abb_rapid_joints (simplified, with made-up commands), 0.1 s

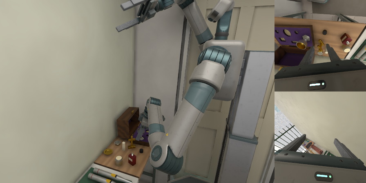R joints 150 -5 -102 101 76 -28 118, 451 354 776, 49 76 -42, 59 -65 -48, 128. L joints 15 36 -49 133 19 -96 77, 437 167 116, 37 -8 -93, -26 95 -18, 55. Torso joints 796. Camera 83 956 661, 41 -87 -28, -90 -43 3
T_ROB_R: MoveAbsJ [150.2,-5.1,-102.3,100.8,75.9,-28.3,117.6], v10, fine, tool0;
T_ROB_R: g_MoveTo 128.0;
T_ROB_L: MoveAbsJ [14.5,35.7,-48.9,133.0,19.0,-96.1,77.5], v10, fine, tool0;
T_ROB_L: g_MoveTo 54.5;
Set_torso [795.9];

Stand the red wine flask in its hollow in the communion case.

T_ROB_L: MoveAbsJ [25.1,38.1,-62.6,132.2,19.7,-104.5,53.6], v600, fine, tool0;
